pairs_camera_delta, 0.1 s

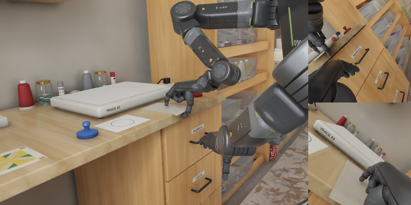R 77 22 949, -29 83 48, -73 -52 44, 46, tips 15 5 124, 15 88 126, 6 44 74, -10 41 66, -21 39 60. L 195 173 806, 3 78 62, 9 62 -78, 96, tips 15 12 123, 21 -106 124, 4 -106 125, -12 -107 121, -28 -105 102. Camera 484, -6 -97 -24

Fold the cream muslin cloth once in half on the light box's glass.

R: position x=+2 y=-2 z=-2 grip=-5 thumb thumb_x=+0 thumb_y=+4 thumb_z=+0 index index_x=+0 index_y=-3 index_z=+0 middle middle_x=+0 middle_y=+0 middle_z=-1 ring ring_x=+0 ring_y=+0 ring_z=+0 little little_x=+0 little_y=+0 little_z=-1 | L: position x=+0 y=+0 z=+0 thumb thumb_x=+0 thumb_y=+0 thumb_z=+0 ring ring_x=+0 ring_y=+0 ring_z=+0 little little_x=+0 little_y=+0 little_z=+1
